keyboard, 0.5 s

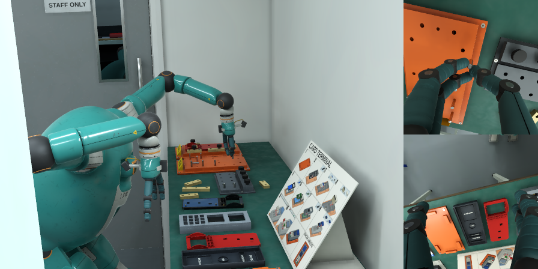R -157 549 1335, 0 100 1, 12 -1 99, 126, tips 0 -75 146, 12 74 147, -12 74 147. L 105 633 2104, 9 99 11, 22 9 -97, 0, tips 0 6 145, 12 -11 147, -12 -4 145. Base. Camera 720, -1 25 97, 100 4 0

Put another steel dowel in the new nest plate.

L> d5 f26 w20 q1 thumb 0 2 1 index 0 -2 1 middle 0 -1 1
